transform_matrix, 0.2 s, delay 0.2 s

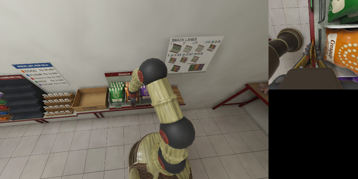R 503 153 915, 0 0 -100, 100 0 0, 3. Base. Head -6 53. Camera 52 186 1791, 60 -6 -80, -10 -100 0
matrix: 0.003 1.000 0.001 0.503 1.000 -0.003 -0.001 0.153 -0.001 0.001 -1.000 0.915; gripper: 0.003
base: 0.000 0.000 0.000
head: -0.099 0.921

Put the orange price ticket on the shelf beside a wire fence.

matrix: 0.003 1.000 0.003 0.503 1.000 -0.003 0.000 0.153 0.000 0.003 -1.000 0.907; gripper: 0.000
